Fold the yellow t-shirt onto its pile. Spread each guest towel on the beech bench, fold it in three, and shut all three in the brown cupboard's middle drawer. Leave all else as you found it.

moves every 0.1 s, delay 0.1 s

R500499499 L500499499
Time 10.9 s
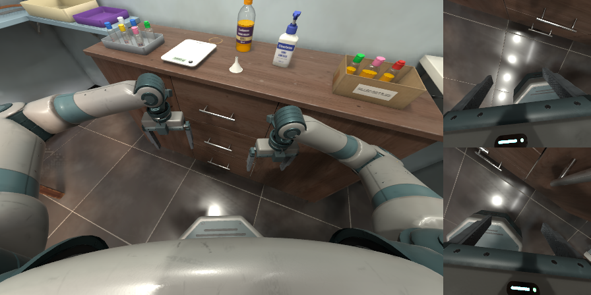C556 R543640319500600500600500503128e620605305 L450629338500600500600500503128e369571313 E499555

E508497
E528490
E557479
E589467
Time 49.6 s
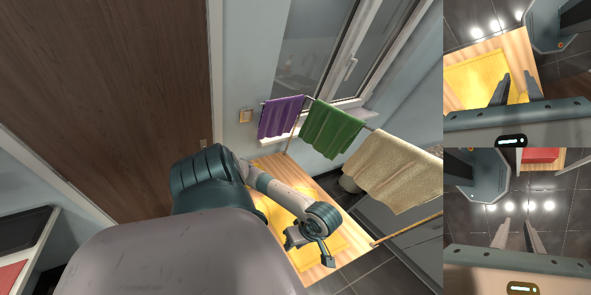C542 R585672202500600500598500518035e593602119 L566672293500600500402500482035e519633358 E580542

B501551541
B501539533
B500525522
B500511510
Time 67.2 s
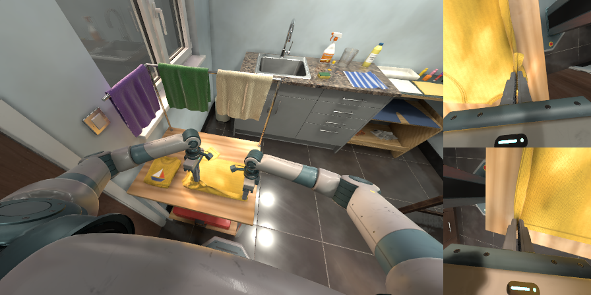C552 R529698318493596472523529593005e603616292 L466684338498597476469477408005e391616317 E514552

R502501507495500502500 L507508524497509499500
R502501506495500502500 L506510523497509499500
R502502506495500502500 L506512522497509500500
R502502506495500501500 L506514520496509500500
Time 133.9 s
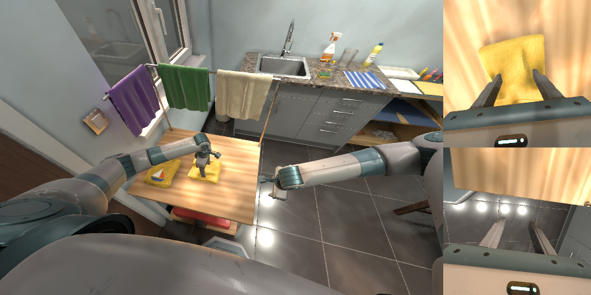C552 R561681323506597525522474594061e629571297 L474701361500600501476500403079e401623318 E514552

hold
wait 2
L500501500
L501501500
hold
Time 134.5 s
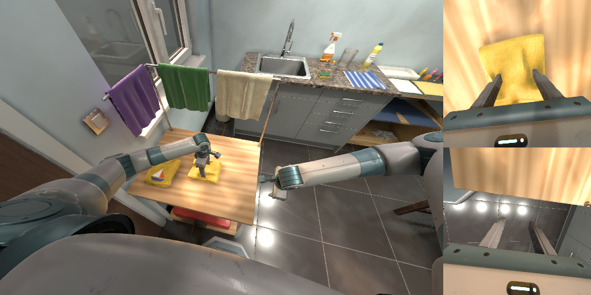C552 R561681323506597525522474594061e628571297 L474702361500600500476500403079e401623318 E514552

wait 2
L500500499
L501500497500502500500
L501500494500505500500
L502500489500509500500
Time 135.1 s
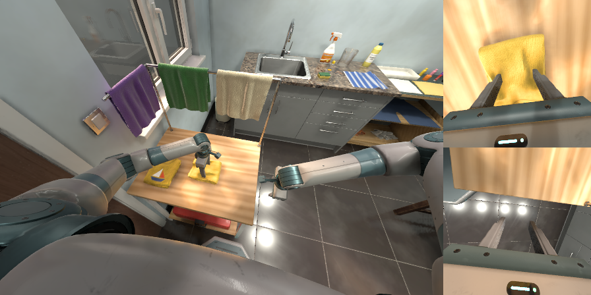C552 R561681323506597525522474594061e629571297 L474702361500600500475500403079e401623318 E514552

L503500485500512500500
L505500481499515500500
L505500479499517500500
L506500478499518500500
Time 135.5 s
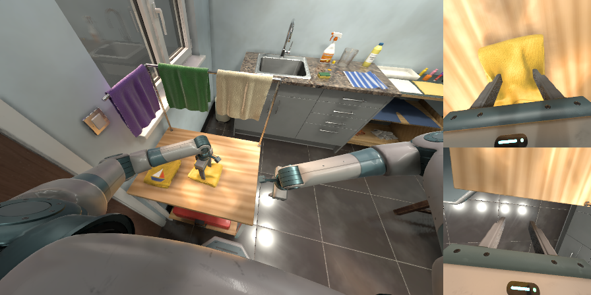C552 R561681323506597525522474594061e629571297 L475702357500600500463500407079e400623318 E514552

L506500477500519500500
L506500477500519500500
L506500477500519500500
L506500477499519500500
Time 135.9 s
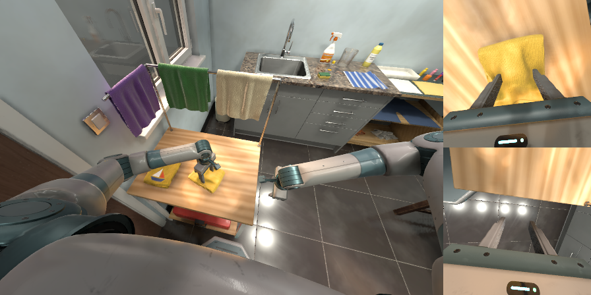C552 R561681323506597525522474594061e629571297 L477702349500600501443500418079e399622317 E514552

L506500477499519500500
L506500477499519500500
L506500477499519500500
L506500477499519500500
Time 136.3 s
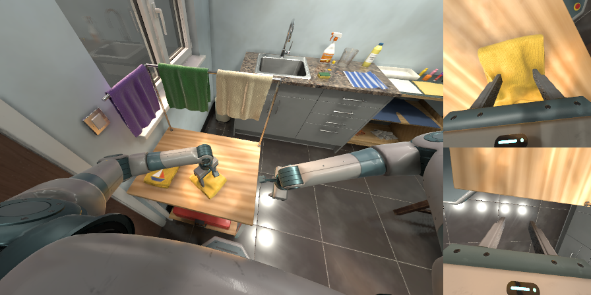C552 R561681323506597525522474594061e629571297 L479702342500600500427500431079e399622317 E514552

L506500477499519500500
L506500477500519500500
L506500477500519499500
L505500477500519500500
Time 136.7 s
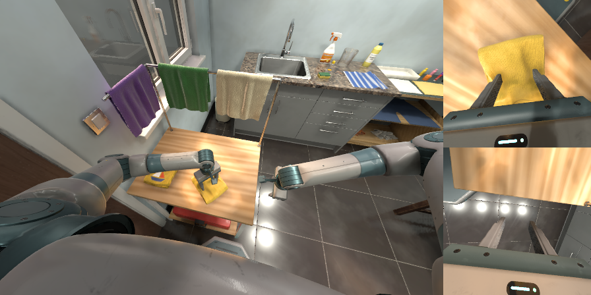C552 R561681323506597525522474594061e628571297 L481702336500600500415500448079e399622317 E514552

L505500477499519500500
L506500477499519500500
L506500477499519500500
L506500477500519500500
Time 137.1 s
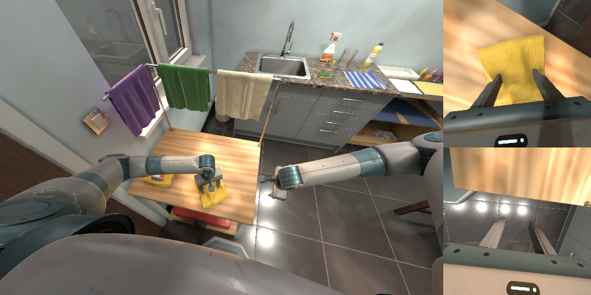C552 R561681323506597525522474594061e629571297 L483702330500600500407500464079e399622318 E514552

L506500477500519500500
L506500477500519500500
L506500477499519500500
L506500477499519500500
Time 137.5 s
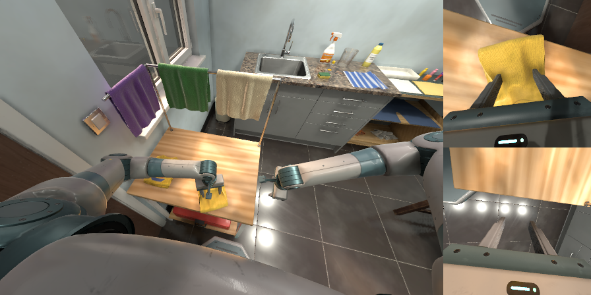C552 R561681323506597525522474594061e628571298 L485702322500600500401500486079e401622318 E514552

L506500478499519500500
L506500478500519500500
L506500478500518500500
R499499499 L506500479500517500500
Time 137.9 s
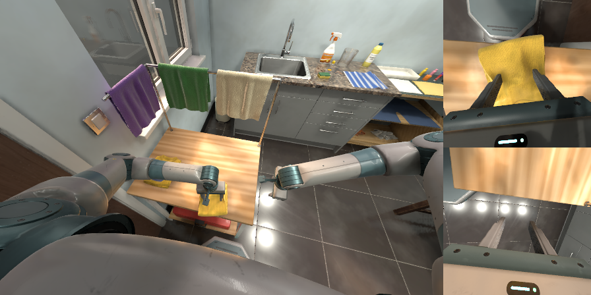C552 R561681323506597525522474594061e628571297 L486702315500600500400500507079e403622319 E514552

L505500481500515500500
L504500485500512500500
L503500489499509500500
hold
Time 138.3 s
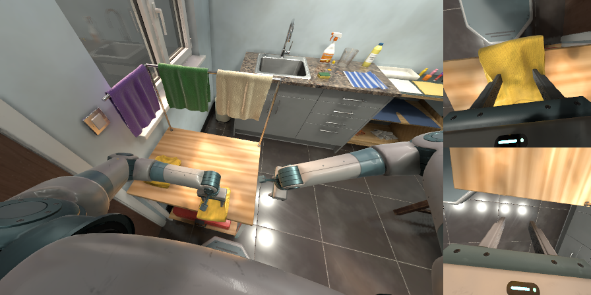C552 R561681323506597525522474594061e628571298 L488702311500600500402500521079e404623320 E514552

L501500496
hold
hold
hold
L500494499
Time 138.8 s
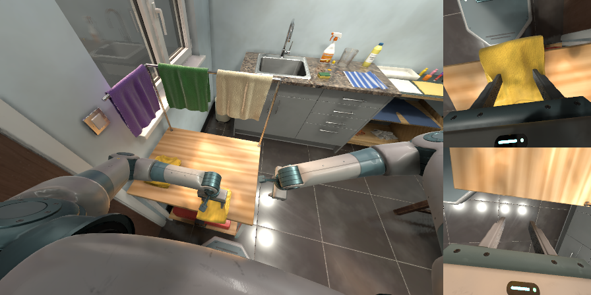C552 R561681323506597525522474594061e628571298 L488702310500600499403500523079e405623320 E514552

L500487499501498500500
L500478499501497500500
L500473499501494500497
L500471498500490500496
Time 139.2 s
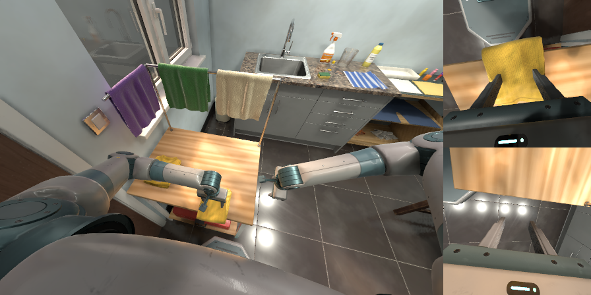C552 R561681323506597525522474594061e628571298 L488698309500600500402500522078e404622320 E514552

L500473496500486500500
L499478494500485500500
L499483494500486500500
L498489495500488500500
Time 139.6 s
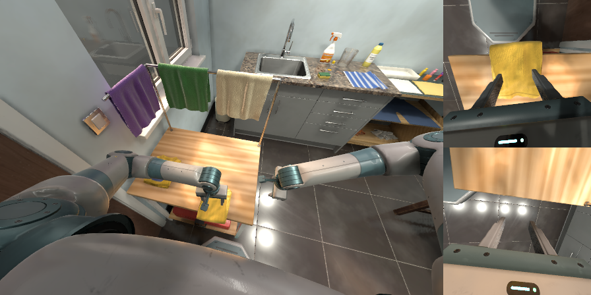C552 R561681323506597525522474594061e628571298 L488690309500600500400500508075e404621321 E514552

L499493495500491500500
hold
hold
L500499498500499500500
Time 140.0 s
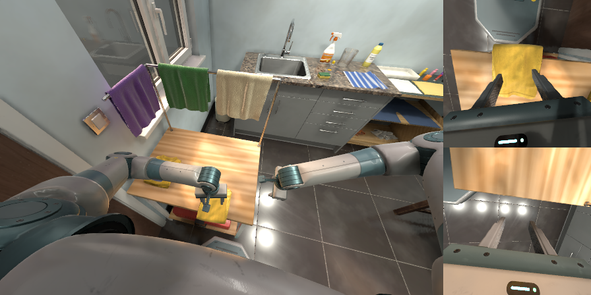C552 R561681323506597525522474594061e628571298 L488688307500600500400500498075e404622320 E514552

hold
hold
hold
B494498500
B483495501
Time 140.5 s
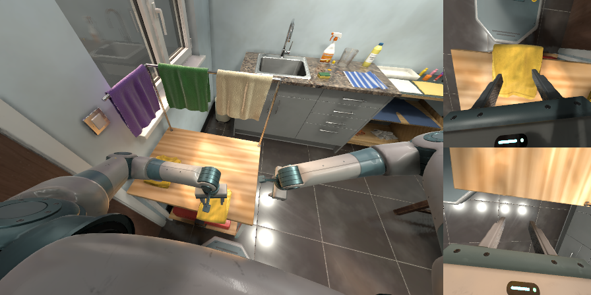C552 R561681323506597525522474594061e628571298 L488688307500600500400500498075e404622320 E514552

B470491501
B460487501
B451484501
B444482501
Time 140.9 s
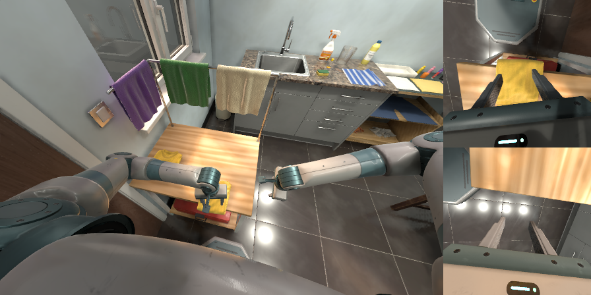C553 R561680322506597525522474594061e629571297 L488688306500600500400500498075e404622319 E514552

B440481501
B438480501
L500500501 B439481501
B443482501
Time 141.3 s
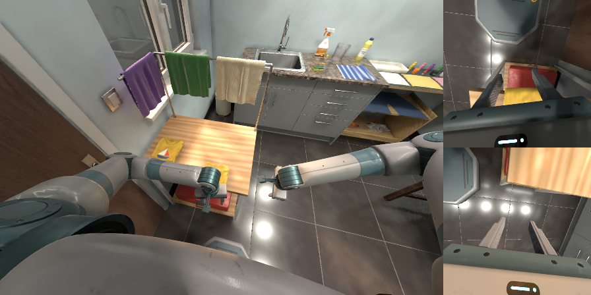C552 R561681323506597525522474594061e628571301 L488688307500600500400500498075e404622323 E514552

B450484501
B458486501
B468490500
B480494500
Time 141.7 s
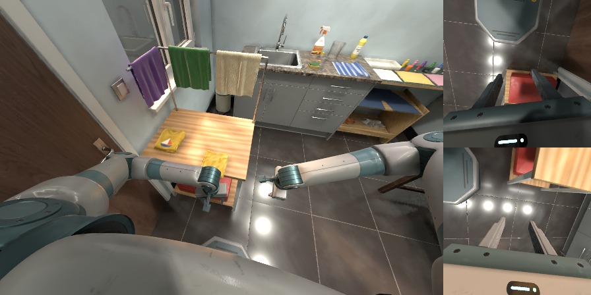C552 R561681324506597525522474594061e628571301 L488688309500600500400500498075e404622324 E514552

B491497500
hold
hold
hold
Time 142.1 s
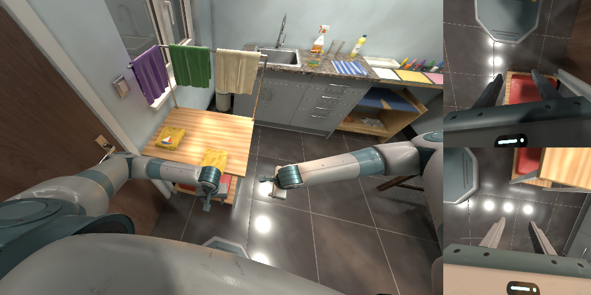C552 R561681324506597525522474594061e628571297 L488688308500600500400500498075e404622320 E514552

hold
hold
hold
hold
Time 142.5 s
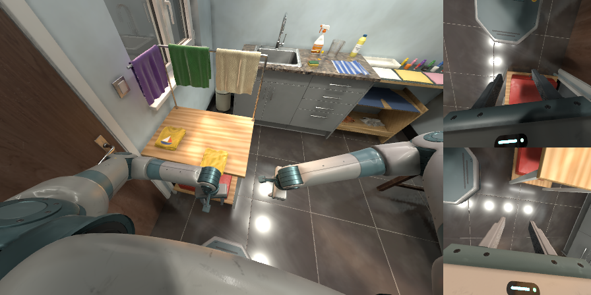C552 R561681323506597525522474594061e628571298 L488688307500600500400500498075e404622320 E514552

hold
hold
hold
hold
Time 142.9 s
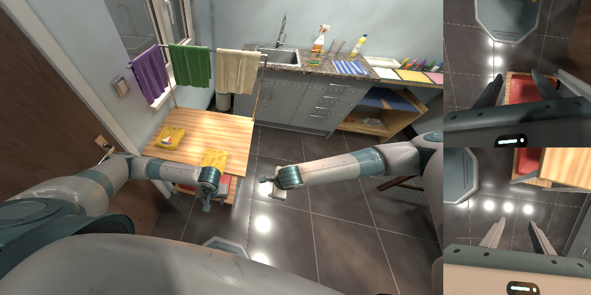C552 R561681323506597525522474594061e628571297 L488688307500600500400500498075e404622320 E514552

L499499501502498499500
L498500503503496497500
L497500507505492495500
L495500509507489493500
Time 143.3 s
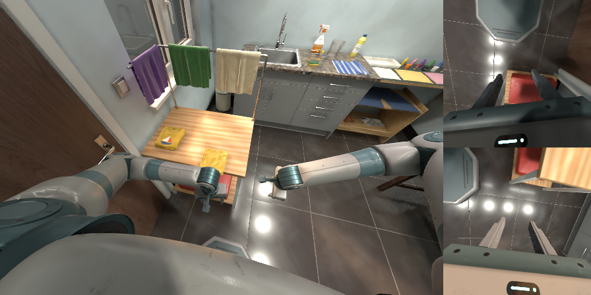C552 R561681323506597525522474594061e628571298 L487688308502600502400502495075e403622320 E514552

L494501513509486492500
L494501514511485491500
L494502516512484491500
L495502516512484490500
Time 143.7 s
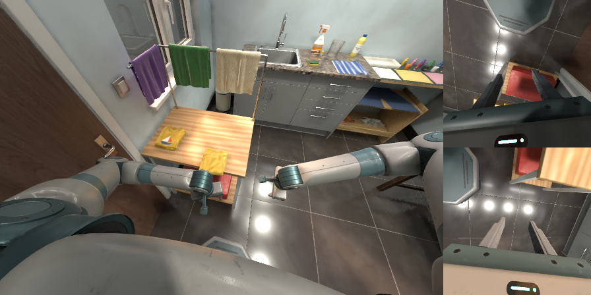C552 R561681323506597525522474594061e628571298 L486688312509599512402511481075e396623315 E514552

L494503517512483490500
L494503517512483489497
L494503517512483490500
L495503518512484490500
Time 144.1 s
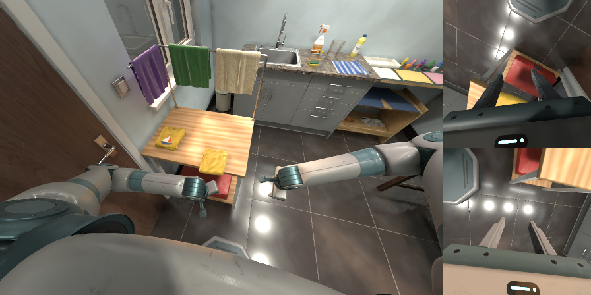C552 R561681323506597525522474594061e628571298 L484690318516595527409525466072e390624308 E514552

L495503517512484490500
L495504518512483490500
L495504518512483490500
L495504518512483490500
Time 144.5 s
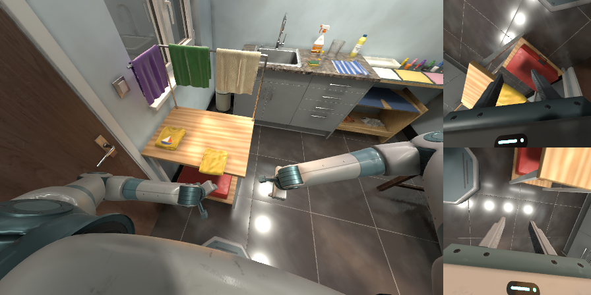C552 R561681323506597525522474594061e628571298 L483691324520589541420539454072e385626301 E514552

L495504518512483490500
L495504518512483490500
L496504518512483489500
L495505518512484489497
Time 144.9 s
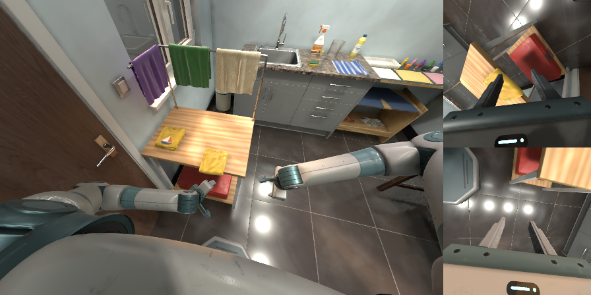C552 R561681324506597525522474594061e629571298 L481693330520581556435553446072e383630294 E514552

L496505518513485489500
L496504518513486488500
L497505518513488487500
L498505518514490485500
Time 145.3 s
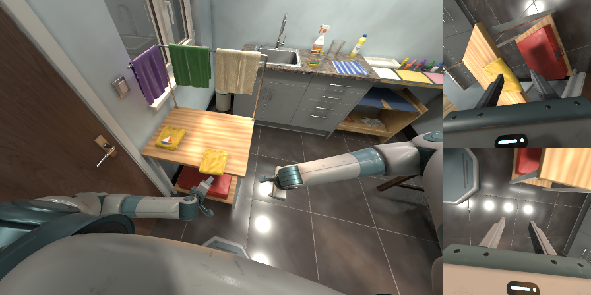C552 R561681324506597525522474594061e628571298 L480695337519568571454570445069e383634284 E514552

L499506518514492485500
L499506519515492484500
L499507519515493484500
L499508518514493484500
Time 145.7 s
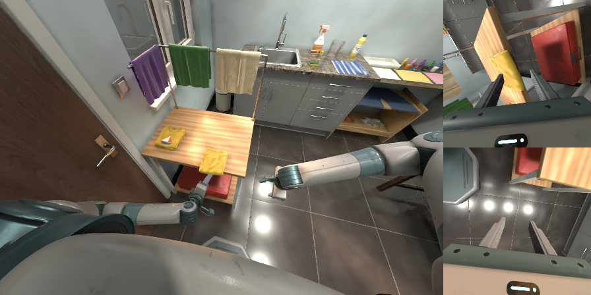C552 R561681324506597525522474594061e629571298 L479696343522555581469582452069e383637279 E514552

L499508516513494486500
L500507514511494487500
L500505511509495490500
L500503508507497493500
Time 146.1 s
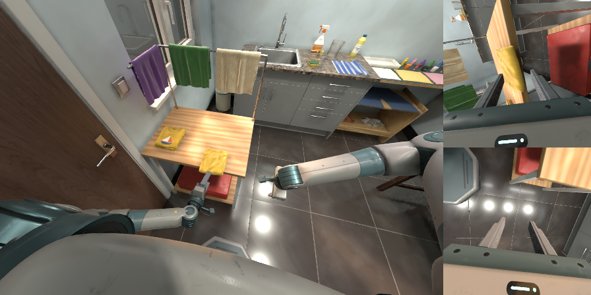C552 R561681324506597525522474594061e628571298 L479699348523540589486592463069e386640273 E514552

L500502504504498496500
hold
L500500500
hold
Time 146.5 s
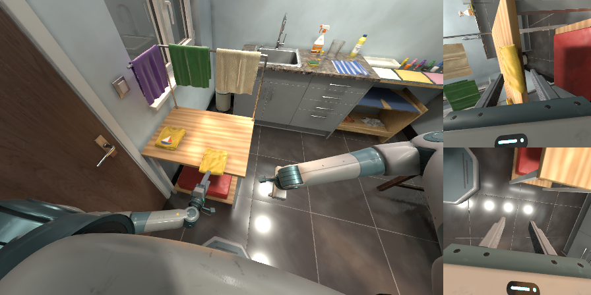C552 R561681324506597525522474594061e628571298 L479700350523534591492594467069e388642271 E514552

hold
L500500502
L501501505e503500507
L502503509e505500509
L503504512e506501510
L503506515e508502511
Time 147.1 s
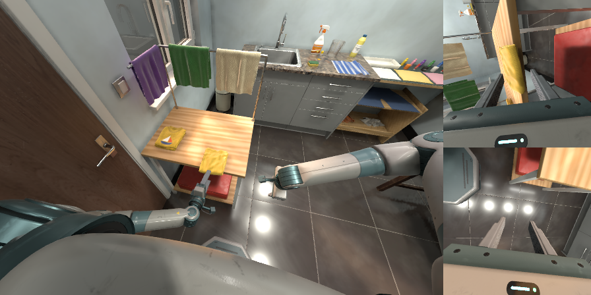C552 R561681324506597525522474594061e628571298 L479700351523534591492594467069e389642273 E514552

L504506518500500500496
L504506519
L504506519500500500495
L505505518
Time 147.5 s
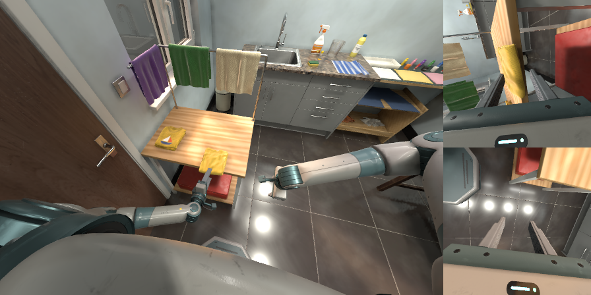C552 R561681324506597525522474594061e628571298 L481703357523534591492594467062e392643276 E514552

L504504515
L503502512
L502501509500500500486
hold
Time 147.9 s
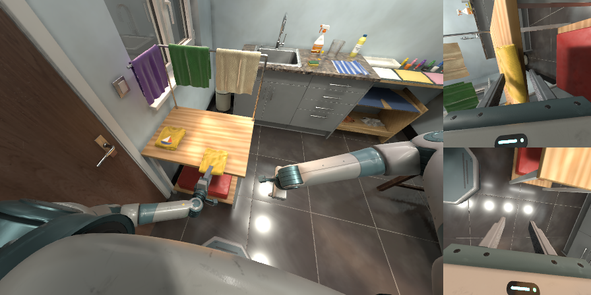C552 R561681324506597525522474594061e628571298 L482704362523534591492594467062e394643278 E514552

L501499503
hold
hold
hold
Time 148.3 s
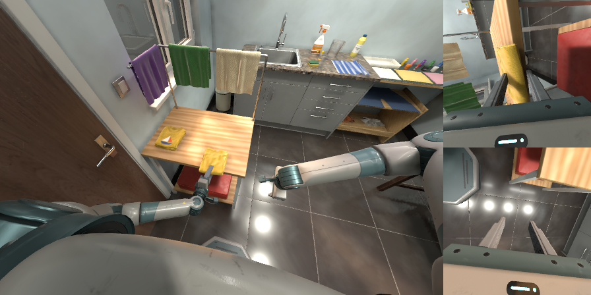C552 R561681324506597525522474594061e628571298 L482704364523534591492594467048e394643279 E514552

L499499499500500500486
hold
hold
L500499499
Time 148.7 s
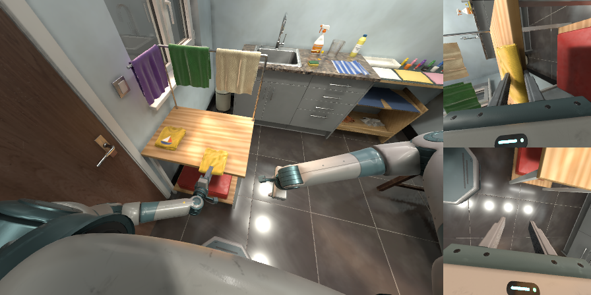C552 R561681324506597525522474594061e628571298 L482704364523534591492594467034e394643279 E514552

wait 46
L500499499500500500490
L500498499500500500490
L500498499500500500490
L500498499500500500497
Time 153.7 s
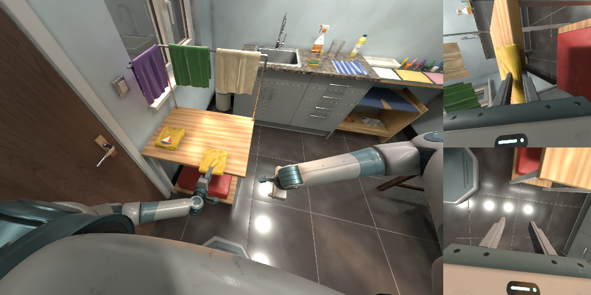C552 R561681324506597525522474594061e628571298 L482704364523534591492594467023e394643279 E514552

hold
hold
L500499499500500500490
hold
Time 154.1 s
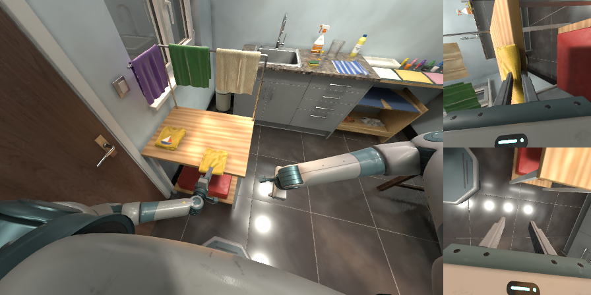C552 R561681324506597525522474594061e628571298 L482704364523535591492594467022e394643279 E514552

L499499499500500500494
L499499499500500500494
hold
L500499499
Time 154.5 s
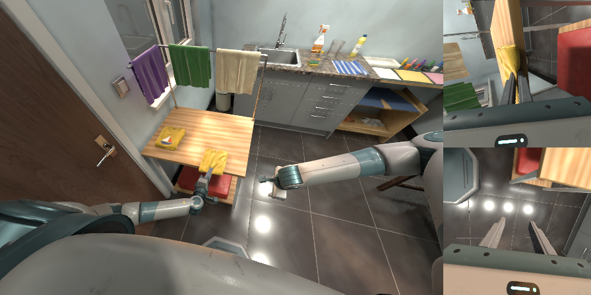C552 R561681324506597525522474594061e628571298 L482704364523534591492594467007e394643279 E514552

L500499499500500500500
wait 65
L500494500498500501500
L500489502495500501500
L501480504491500502500
L501474507488500503500
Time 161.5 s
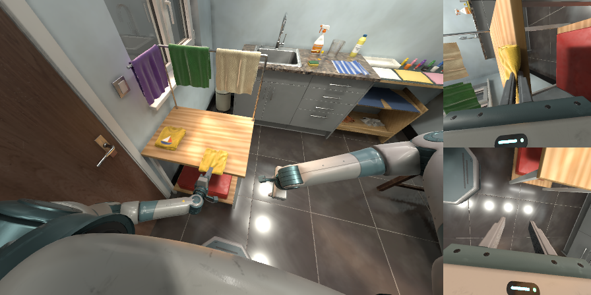C552 R561681324506597525522474594061e628571298 L482701364522538590491592463007e392642281 E514552

L503467509486500504500e490481531
L503464510484500504500
L504462511482500505500
L504462511481500505500
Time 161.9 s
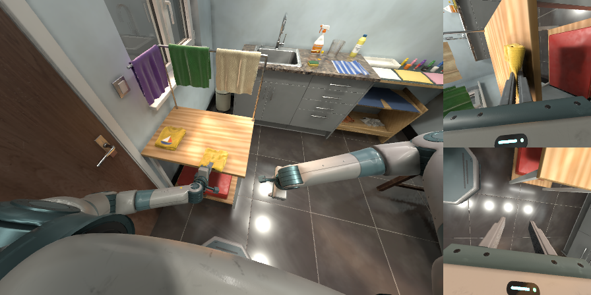C552 R561681324506597525522474594061e628571298 L483691368520553582487585448007e389636290 E514552

L504461512480500505500
L504461514479500504500
L503460516478499504500
L503459519478498504500
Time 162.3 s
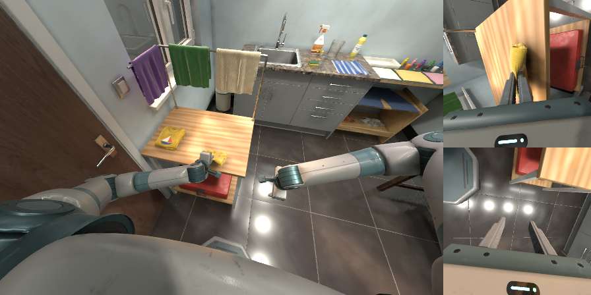C552 R561681323506597525522474594061e628571298 L484680372517569571484573433007e390630300 E514552

L502457521477497504500
L502457522477497504500
L500458523476497504500
L499461522477497504500
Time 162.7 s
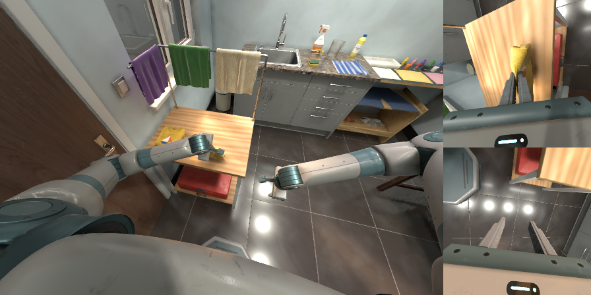C552 R561681323506597525522474594061e628571298 L484668379512584552484554417007e395621316 E514552

L498468519477497504500
L497474516478497503500
L496481513482492501500
L495486512488487499500
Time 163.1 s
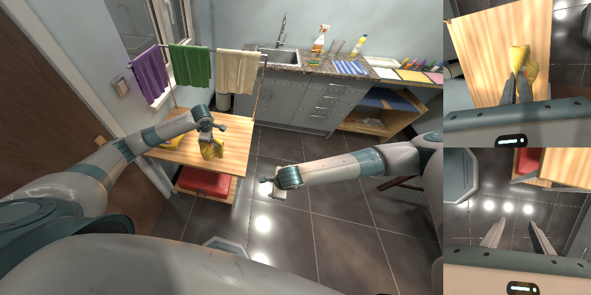C552 R561681323506597525522474594061e628571297 L483658386507596528486529405007e404610330 E514552

L493491511493482497500
L492493511496479497500
L490494511497477496500
L489495510498477496500
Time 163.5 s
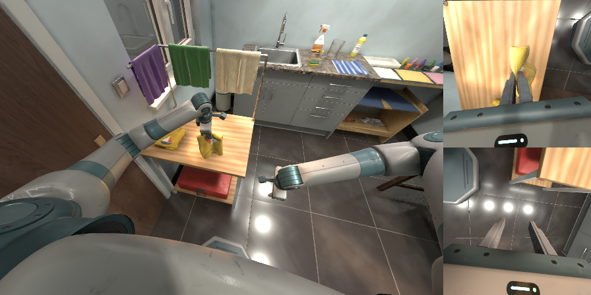C552 R561681323506597525522474594061e628571297 L481655389505597522507522403007e407610332 E514552

L488495510498477496500
L487496510498477496500
L486496509498477496500e501499501
L485496509498477496500
